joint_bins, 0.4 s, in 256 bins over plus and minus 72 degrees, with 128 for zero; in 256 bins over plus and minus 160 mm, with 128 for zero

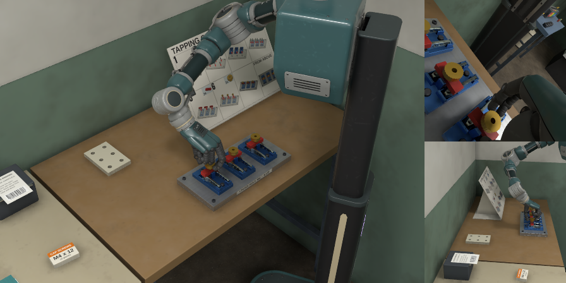R joints 58 19 -99 89 98 -82 -109, 307 24 85, -4 1 -100, -100 4 4, 35, tips 15 22 124, 24 72 125, 6 72 126, -10 40 66, -21 39 60. Torso joints 862. Base. Camera -168 1181 1159, 29 -73 -62, -93 -37 0

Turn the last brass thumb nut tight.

139 103 105 127 113 106 76 94 128 128 128 128 128 128 128 128 128 128 128 128 128 128 128 129 128 128 128
